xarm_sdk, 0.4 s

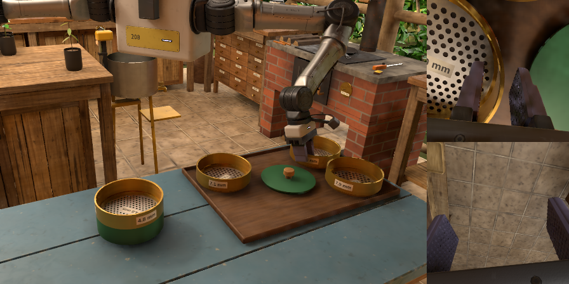R 520 -363 261, 2 1 -100, -32 -95 -2, 94. L 226 584 43, 8 28 -96, 96 -30 -1, 30. Base. Camera 1329 708 589, -84 -32 -43, -37 93 4
right.set_servo_cartesian([519.5, -363.3, 261.2, -179.1, -0.9, -18.8])
right.set_gripper_position(850)
left.set_servo_cartesian([226.0, 583.7, 42.9, -179.6, -17.1, 72.6])
left.set_gripper_position(267)
base.move(0.0, 0.0, 0.0)

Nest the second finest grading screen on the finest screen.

right.set_servo_cartesian([519.5, -363.4, 261.3, -179.1, -0.9, -18.8])
left.set_servo_cartesian([225.9, 584.0, 42.1, -179.6, -17.0, 72.6])
left.set_gripper_position(0)
base.move(-0.2, -0.1, 0.0)
